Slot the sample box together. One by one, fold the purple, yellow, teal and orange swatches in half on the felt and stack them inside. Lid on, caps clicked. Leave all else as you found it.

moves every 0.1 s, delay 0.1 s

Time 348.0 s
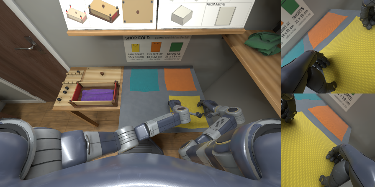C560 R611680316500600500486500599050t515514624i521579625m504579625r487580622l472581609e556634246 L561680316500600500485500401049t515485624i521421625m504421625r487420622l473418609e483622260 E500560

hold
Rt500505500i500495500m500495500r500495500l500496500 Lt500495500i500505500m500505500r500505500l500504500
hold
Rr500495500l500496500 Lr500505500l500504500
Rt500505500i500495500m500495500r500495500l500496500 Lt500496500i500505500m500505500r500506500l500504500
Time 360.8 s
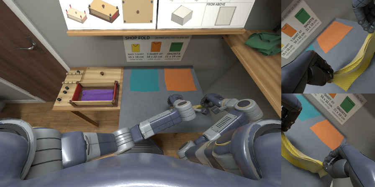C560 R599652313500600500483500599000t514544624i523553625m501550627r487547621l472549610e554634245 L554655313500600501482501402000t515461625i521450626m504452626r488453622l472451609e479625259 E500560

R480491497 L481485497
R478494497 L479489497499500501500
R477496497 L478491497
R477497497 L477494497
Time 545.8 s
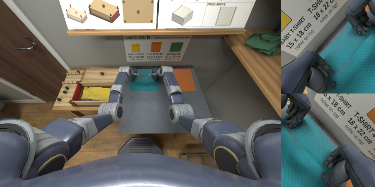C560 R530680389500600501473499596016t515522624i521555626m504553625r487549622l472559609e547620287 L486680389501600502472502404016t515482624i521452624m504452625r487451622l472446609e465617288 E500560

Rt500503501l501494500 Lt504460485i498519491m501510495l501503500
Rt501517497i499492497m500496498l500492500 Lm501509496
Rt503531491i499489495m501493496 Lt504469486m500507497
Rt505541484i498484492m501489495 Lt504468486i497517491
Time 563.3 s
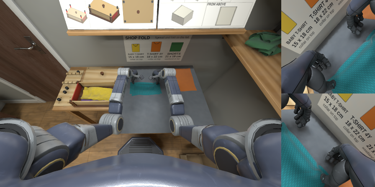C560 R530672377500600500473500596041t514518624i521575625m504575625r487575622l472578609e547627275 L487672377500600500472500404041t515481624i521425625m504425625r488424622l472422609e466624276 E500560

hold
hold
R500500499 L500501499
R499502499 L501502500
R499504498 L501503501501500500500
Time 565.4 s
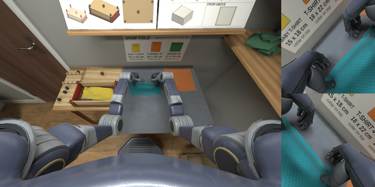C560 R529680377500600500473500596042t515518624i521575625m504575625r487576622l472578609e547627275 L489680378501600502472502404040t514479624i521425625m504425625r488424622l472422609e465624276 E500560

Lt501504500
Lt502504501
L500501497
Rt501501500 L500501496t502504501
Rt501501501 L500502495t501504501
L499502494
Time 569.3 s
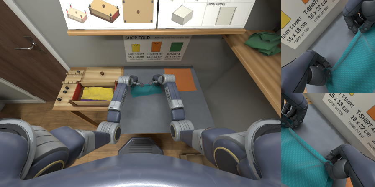C560 R530680372500600500473500596000t517550619i522560626m505554623r488552622l473554609e548629270 L487680370501600502472502404000t516450620i521441626m504447623r488448622l473447610e463628268 E500560

Ll500501500
Lt505477487i503524490m501506497r500501500
Ll500501500
Lr500501500
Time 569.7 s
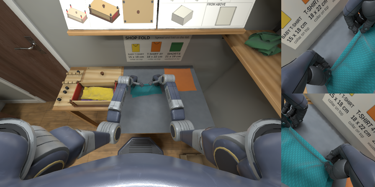C560 R530680372500600500473500596000t517550619i522560626m504554623r488552622l473554609e548629270 L487680370501600502472503404000t516450620i519440626m503448624r488450622l472448610e463628268 E500560

Lm501507497
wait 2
Ll500501500
Rt502519490i498479492 Lt502478488i498523491
R500501500500499499500t500509496i498484494m501497499r500502500l500502500 L501502498t500489495i499517494m501502499r500498500l500498500
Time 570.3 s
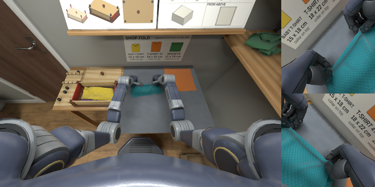C560 R530680372500600500473500596000t517550619i522560626m504553623r488552622l473554609e548629270 L487680370501600502472503404000t518450620i521440627m504449624r488450622l472449610e463628268 E500560

R499501500t499493503i499494498m500503501r500506500l500506500 L502502497t498506502i499506498m501496501r500493500l500493500
R498501500500498500500t498486504i499499499m500505501r500507500 L502502497t498514504i500502499m500493502r500493500l500491500
Rt498482505i499501499m500508502r500508500l500508500 L502502497t497518504i499500498m500490501r500492500
R499501499500498500500t498483503r500505500 L502501497t497518503m500491501r500494500l500494500
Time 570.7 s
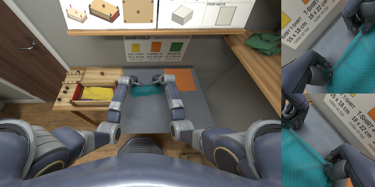C560 R530680372500600500471500596001t516541622i522558625m504557625r488557622l473559609e548629270 L488680369501600502472503404000t516458623i521441626m504444625r488444622l472442610e463628267 E500560

Rt499486502i499506500m500505500r500505500l500505500 L502501496t498516502i500496499m500494500r500493500l500494500
R499501498499499500500t499488502i500503500l500503500 L502501496500501500500t499514501m500498500
R499501499499498500500t500488501i500504500m500503499r500504500l500504500 L502502496t499514501i500495501m500498500r500495500l500495500
R499501499500498500500t500489501m500502500 L501502496m500498500
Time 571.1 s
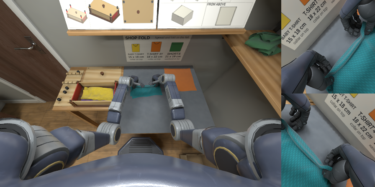C560 R530680372500600500469500595017t515531624i521563625m504563625r488563622l473565609e548629270 L488680368501600502471503404019t514471624i521438625m504437625r488437622l472435610e463628267 E500560

Rt500488500i500504500m500504500r500504500l500504500 L501502496t500511500i500496500m500496500r500496500l500496500
R499501498500498500500t500490501 L501502496
Rt500490500i500504500m500504500r500504500l500504500 L502502496t501510500i500496500m500496500r500496500l500496500
R499501498500498500500 L502502496t502507501
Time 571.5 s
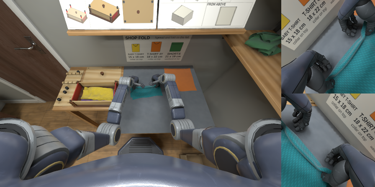C560 R529680372500600500466500594029t514522624i521567625m504567625r487567622l473569609e548629271 L489680368501600502471503404030t513478624i521434625m504433625r488433622l472431610e462629266 E500560

Rt501492500i500504500m500504500r500504500l500504500 L501501496t503508501i500496500m500496500r500496500l500496500
R498501499500499500500 L501501496t503506501i500497500
R498501499500498500500t501494500i500504500m500504500r500504500l500504500 L502502496500501500500t503507501i500496500m500496500r500496500l500496500
L502502497t502505500
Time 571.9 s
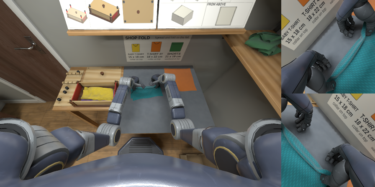C560 R529680372500600500464500593039t515517624i521571625m504571625r487571622l473573609e548628271 L490680367501600502471502404038t514482624i521429625m504429625r488428622l472427610e462629265 E500560

R499501499500498500500t501494500i500504500m500504500r500504500l500504500 L502502497t503507500i500496500m500496500r500496500l500496500
Rt501495501 L502502496t503506500
R499501499500499500500t501497501 L502501496t503505500
Ri500502500 Lt502503501
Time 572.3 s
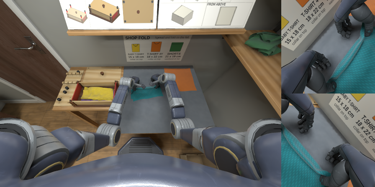C560 R528680372500600500462500593046t515514624i521575625m504575625r487575622l472577609e548628272 L490680366501600502470502405045t515485624i521425625m504425625r488424622l472423610e462629265 E500560

Rt501499501 Lt502501501
Rt501500500
Rt501501500 Lt502500500
Rt501501500i500499500 Lt502499500
Rt501502500 L501502499
R500501498t500501500i500501500r500497500l500498500 L501502498t500499500r500503500l500502500
R500501496t501509499i500497500m500498500r500495500l500495500 L500502496500499500500t500491499i500504499m500502499r500506500l500506500
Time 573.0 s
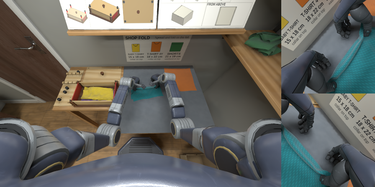C560 R528680372501600499462501592045t515515624i521575625m504575625r487576622l472577609e548628272 L491680366501600502470502405045t515485624i521425625m504425625r488424622l472423610e462629265 E500560

R501501495t500502500i500499500m500499500r500498500l500499500 L500502494t500498500i500502500m500502500r500502500l500500499
R501501495t501505500i500496500m500496500r500498500l500498500 L500501494500498499500t500495500i500503500m500504500r500502500l500502500
R501501496501499500500t501504500i500496500m500496500r500497500l500497500 L500501494t501496500i500503500m500504500r500502500l500502500
R501501495m500496500r500497500l500497500 L500501494501498500500t501496500i500504500m500504500
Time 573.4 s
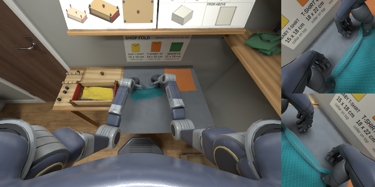C560 R529680370501600499462501592037t514521624i521573625m504573625r487572622l472574609e549629271 L490680364501600502472502404037t513479624i521428625m504428625r488428622l472425609e462630264 E500560

R501501495t500503500i500496500m500496500r500496500l500496500 L500501494t502497500i500504500m500505500r500504500l500505500
R501501495t500503500i500496500m500496500 L500501494500498500500t502497500i500503500l500503500
R501501495t501502501m500496501r500496500l500496500 L500501494t502498501i500504500m500504500r500504500l500504500
R502501494t501501501i500496500m500496500 L500500493500498500500t501499501m500503500r500503500
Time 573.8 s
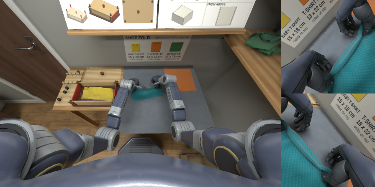C560 R529680369501600500461500592026t514527623i521568625m504568625r487568622l472570609e549629269 L490680362501600502475502403025t514473623i521432625m504433625r488432622l472430609e461630261 E500560

R502501494t501501501i500496500m500496500r500496500l500496500 L500500493t501499501i500504500m500504500r500504500l500504500
R501501494t501502501 L500501494500498500500t501498501i500503500r500503500
R501501494500499500500t500501501i500496500m500496500r500496500l500496500 L500501494t502491498i500505499m500503499r500506500l500506500
R501501494t500501501i500496500 L500500493500499500500t503479492i499512496m500506497r500506500l500505500
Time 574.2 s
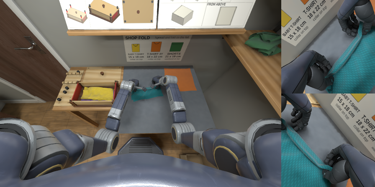C560 R530680367501600500461500592016t515533624i521564625m504563625r487564622l472566610e549630267 L490680360501600502477502403016t514468624i521437625m504437625r488436622l472434610e460631259 E500560

R501501494t501503499i500497499r500495500l500494500 L500500493500499500500t505468485i499518493m500510496r500505500l500505500
R501501494t502516494i499490497m500495498r500495500l500494500 L500499495t504474487
R502501495t504527487i499485494m500491496r500495500 L499500495t503480490r500502500l500502500
R501500495t504528486i499484494m500491496 L499499494t503480490i499515495m501504499r500502500l500502500
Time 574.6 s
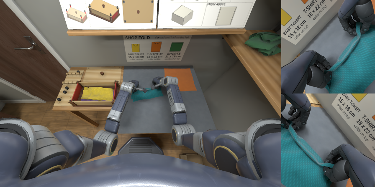C560 R531680365501600500460500592000t516542621i521557624m504559624r487558622l472559610e549631265 L490680358500600502478502402000t516455620i521442623m504445622r488442622l472440610e459632257 E500560

R501499495t503523488 L499499494t503479489m501504499r500503500l500503500
R501500495m501493497r500499500l501499500 L499499494t503479489i500517494m500505499
R501500496t503523488i500483493r500498500l501498500 L500500495t504478488i500518493m500506498r500503500l500503500
R501500497m501492497 L500500497t504477488
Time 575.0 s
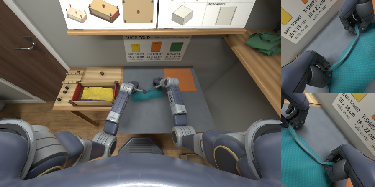C560 R531680363500600500460500592000t516545620i520558624m504556623r487556622l472558610e550631263 L489680355500600502478502402000t516455620i521442624m504446623r488445622l472443610e458632255 E500560

Rr500498500l500498500 Lt503477488i498518493m501506498r500502500l500502500
Rt503523487i498482493 Li499519493r500502500
Rt503524487m500492497r500498500l500499500 Lt504476487l501502500
Ri499481493m500492497 Li498520492m500507497r500502500
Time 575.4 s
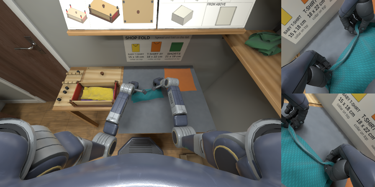C560 R531680363500600500460500592000t516545621i520558625m504556624r487554622l472555610e550631263 L489680355500600502478502402000t516455621i522443625m505446624r488447622l472445610e458632255 E500560

Rm500492497l500499500 Lt503475487l500502500
Rt504525487i500480492l500498500 Lm500508497
Rm501492497r500499500 Lr500501500
Rm501492496 Li504521491
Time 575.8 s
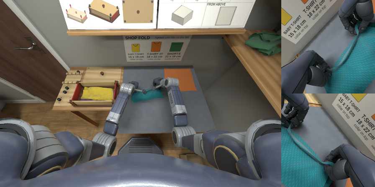C560 R531680363500600500460500592000t516545621i519558625m504554624r487552622l472554610e550631263 L489680355500600502478502402000t515453621i516443625m504447624r488449622l472447610e458632255 E500560

Lr500501500l500501500
Rt505526486i504479492 Lt504475486
hold
R500499499m500492496r500499500 L500498499500499500500
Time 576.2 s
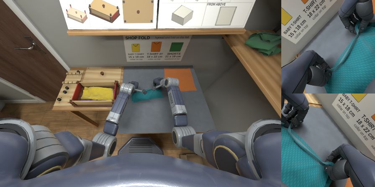C560 R531680363500600500460500592000t517546621i523558626m505554624r487551622l472553610e550631263 L489680355500600502478502402000t515453621i516442625m504447624r488450622l472448610e458632255 E500560

R500496497500499500500m500491496l500499500 L500494497500498500500
R501490495t502524486i491485493r500498500l500498500 L500490495499496500500
R501485493500498500500m501490496 L500486493499495500500
R501483492500498500500i491484493 L501483493499494500500
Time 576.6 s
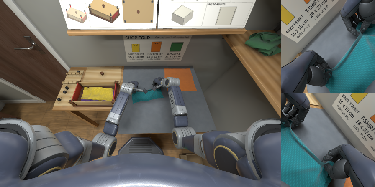C560 R532677361500600500459500591000t516548620i527554625m504554625r487550622l472552610e550631262 L490677354501600501483501402000t515453621i517442625m504447624r488450622l472448610e458632254 E500560

R501483491500498500500i494482492 L501483493498494500500
R501483491 L500483493
R501483491i498480491 L499483493
R500483491500501500500 L498483492
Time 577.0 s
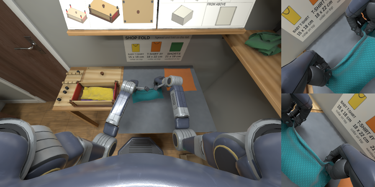C560 R532670358500600500457500590000t515549620i523556626m504554625r487549622l472551610e550632260 L490670351501600500489500401000t515453621i517442625m504447624r488450622l472448610e458632254 E500560

R499483491t504524487 L498483492500502500500
R498484491499501500500i492483492 L498483493
R498484491499502500500m500489495r500499500l500499500 L497483494500502500500
R498484492500502500500 L496483494
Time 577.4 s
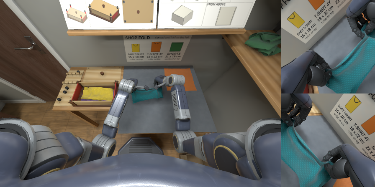C560 R532663354500600500459500591000t517550620i529553625m504554626r487549622l472551610e550632258 L489662348501600500487500401000t515453621i517442625m504447624r488450622l472448610e457633253 E500560

R496484492 L495483494500502500500
R495484491500502500500 L494484495500502500500
R494484492t503524486m502490495 L493484496500502501500
R494484493500502500500 L492484496500502500500
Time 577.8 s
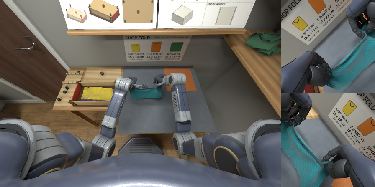C560 R530656351500600500461500592000t517550621i529554625m503553625r487548622l472550610e550633257 L487655346500600500484500401000t515453621i517442625m504447624r488450622l472448610e457633253 E500560

R493484493500502500500 L492484496500502500500
R492485493500502500500 L490484496500502500500
R491485494500502500500 L490485497500503500500e505498503
R490486494500502500500 L489487497
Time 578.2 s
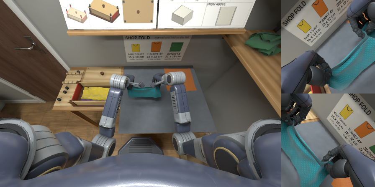C560 R527650348500600500464500593000t517550621i530554625m503553626r487548622l472550610e550633257 L483648345501600500481500402000t515453621i517442625m504447624r488450622l472448610e457633253 E500560

R489487494500502500500 L488488497500502500500
R488488494 L486489497
R487489496500501500500 L486490497499501500500
R486490497500501500500 L485491498
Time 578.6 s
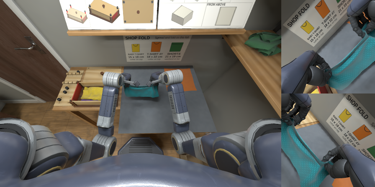C560 R522644346500600500466500594000t517550621i530554625m503553626r487548622l472550610e549632258 L478644344501600500478500402000t515453621i517442625m504447624r488450622l472448610e458632254 E500560

R485491497 L484492499500501500500
R484492496500501500500 L483492499
R484492497 L483492498
R483492497500501500500 L483493498500501501500
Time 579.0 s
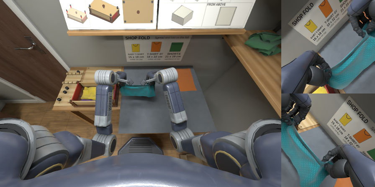C560 R515641345500600500468500595000t517550621i530554625m503553626r487548622l472550610e548632260 L471640344501600500477500403000t515453621i517442625m504447624r488450622l472448610e458632255 E500560

R483493497 L483493498
R484493497 L483493498
R484493498500501500500 L483494498500501500500
R483494497 L483494499
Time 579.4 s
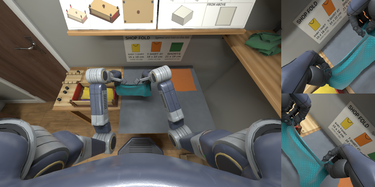C560 R508638345500600500469500595000t517550621i530554625m503553626r487548622l472550610e546631263 L464637343500600499476500403000t515453621i517442625m504447624r488450622l472448610e458632257 E500560

R483494497 L483494499
R483495498 L483495499
R483496498 L483496499
R483497498500501500500 L482497499
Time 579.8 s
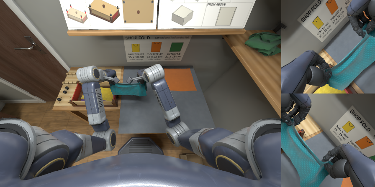C560 R500636344500600500470500595000t517550621i530554625m503553626r487548622l472550610e544630266 L456635343500600500475500403000t515453621i517442625m504447624r488450622l472448610e457631259 E500560

R483498499 L482498499500501500500
R482498499 L482499499
R482498499 L483498499
R483498499 L483498499
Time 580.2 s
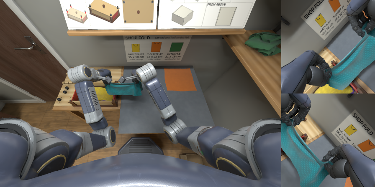C560 R492635344500600500470500596000t517550621i530554625m503553626r487548622l472550610e541628269 L448635343500600499475500403000t515453621i517442625m504447624r488450622l472448610e457631262 E500560

R483498499 L482498499
R482498498 L482499499
R482498499 L482498499
R483498499 L482498499
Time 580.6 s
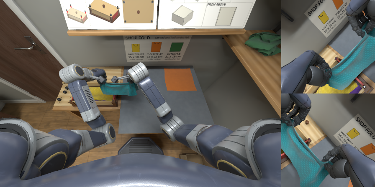C560 R484634344500600500470500596000t517550621i530554625m503553626r487548622l472550610e537627272 L440634343500600499475500403000t515453621i517442625m504447624r488450622l472448610e456630265 E500560

R483498499 L483498499
R483498498 L483499499
R483498498 L483499499e500496511
R483499499500501500500 L483499499
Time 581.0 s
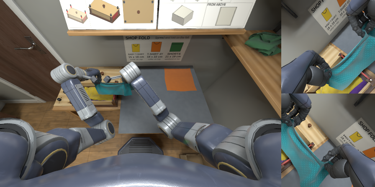C560 R476634344500600500470500596000t517550621i530554625m503553626r487548622l472550610e534625275 L433634343500600500475500403000t515453621i517442625m504447624r488450622l472448610e455629268 E500560

R483499499 L483499499
R483500498 L482499498
R483500497 L482500498
R483500497 L483500497
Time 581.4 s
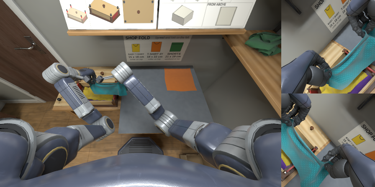C560 R468634343500600500471501596000t517550621i530554625m503553626r487548622l472550610e530622277 L425634343500600499475500403000t515453621i517442625m504447624r488450622l472448610e454628272 E500560

R483500497 L484500497499501500500
R483501497499500500500 L484501497
R483501497 L483501497
R483501497 L483501497500500501500
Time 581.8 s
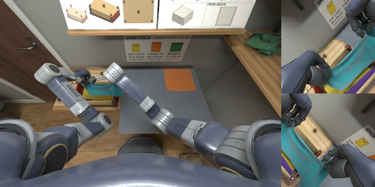C560 R460634343501600499471502596000t517550621i530554625m503553626r487548622l472550610e526620278 L417634342501600498474499404000t515453621i517442625m504447624r488450622l472448610e451627275 E500560

R483501497 L483501497
R484501497500500500500 L483501496
R484501497 L484501496
R483501496 L484501497499500500500
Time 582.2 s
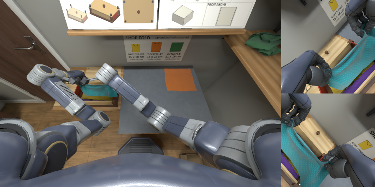C560 R452635342501600498471502596000t517550621i530554625m503553626r487548622l472550610e521617280 L409635341500600498474498404000t515453621i517442625m504447624r488450622l472448610e449626278 E500560

R483501496499500500500 L483501497
R483502497 L483501497
R484501497 L483501497500500501500
R484501496 L484501497
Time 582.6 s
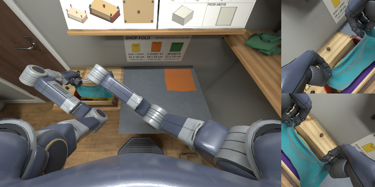C560 R445636341501600497471503596000t517550621i530554625m503553626r487548622l472550610e517613281 L402636340500600497474497404000t515453621i517442625m504447624r488450622l472448610e445624281 E500560

R484501497500500500500 L484501496499500501500
R485501497 L485500497
R489500498 L489500498
R494500498 L494500498
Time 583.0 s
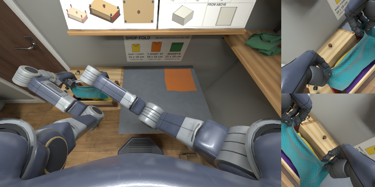C560 R438637340502600497471504596000t517550621i530554625m503553626r487548622l472550610e512609281 L395637339500600496474496404000t515453621i517442625m504447624r488450622l472448610e441622283 E500560

R498499498
hold
L501499499
hold
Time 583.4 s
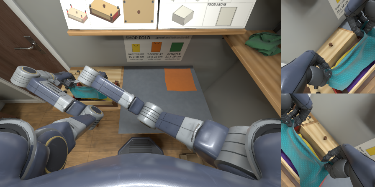C560 R436637340501600497471503596000t517550621i530554625m503553626r487548622l472550610e510608281 L393637339499600496474496404000t515453621i517442625m504447624r488450622l472448610e440622284 E500560

hold
hold
R503500499 L502499499
hold
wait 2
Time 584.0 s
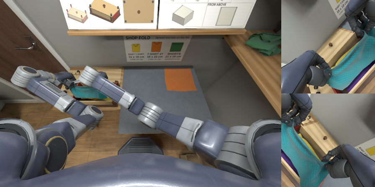C560 R437637340501600497471503596000t517550621i530554625m503553626r487548622l472550610e511609281 L393637339499600496474496404000t515453621i517442625m504447624r488450622l472448610e440622283 E500560

hold
R501501499 L501501499
R501503500499499500500 L501503499500499500500
R501507500 L501506499
R501508501 L501509499
